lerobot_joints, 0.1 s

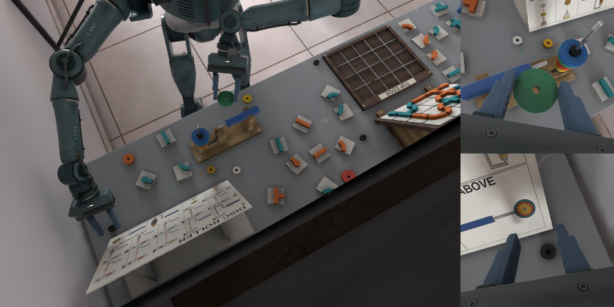R joints 88 43 -112 41 -55 32 -26, 720 -439 51, 69 12 -72, 18 -98 0, 42. L joints 109 25 -97 126 -120 76 89, 435 -3 196, 66 -24 -71, -34 -94 1, 51. Torso joints 295. Base. Camera 897 -70 981, -34 5 -94, 21 98 -2
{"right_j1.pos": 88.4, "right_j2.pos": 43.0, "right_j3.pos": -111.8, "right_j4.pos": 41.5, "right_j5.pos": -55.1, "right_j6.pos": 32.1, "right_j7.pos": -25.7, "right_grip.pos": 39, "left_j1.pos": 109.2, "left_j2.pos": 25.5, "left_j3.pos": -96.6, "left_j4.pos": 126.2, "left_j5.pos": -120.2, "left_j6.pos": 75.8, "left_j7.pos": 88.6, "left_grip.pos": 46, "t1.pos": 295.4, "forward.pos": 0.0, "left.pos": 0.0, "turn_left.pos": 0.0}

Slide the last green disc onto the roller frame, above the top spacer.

{"right_j1.pos": 88.5, "right_j2.pos": 43.0, "right_j3.pos": -111.8, "right_j4.pos": 41.5, "right_j5.pos": -55.2, "right_j6.pos": 32.2, "right_j7.pos": -25.6, "right_grip.pos": 39, "left_j1.pos": 110.2, "left_j2.pos": 12.0, "left_j3.pos": -95.0, "left_j4.pos": 113.8, "left_j5.pos": -117.1, "left_j6.pos": 83.0, "left_j7.pos": 95.6, "left_grip.pos": 36, "t1.pos": 294.9, "forward.pos": -0.1, "left.pos": -0.1, "turn_left.pos": 0.0}
